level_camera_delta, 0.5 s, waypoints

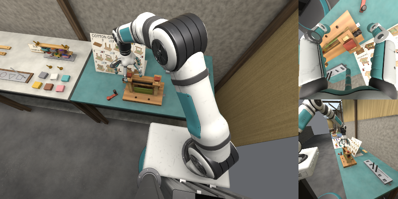R -125 669 526, 0 100 -3, 16 3 99, 145, tips 0 -78 147, 77 -25 147, 48 66 147, -48 66 147, -77 -25 147. Base. Camera 1723, 0 90 43, 100 0 0

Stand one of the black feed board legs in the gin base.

R629474511506487506468t500511500i481506500m489483500r512483500l520507500 B500500500
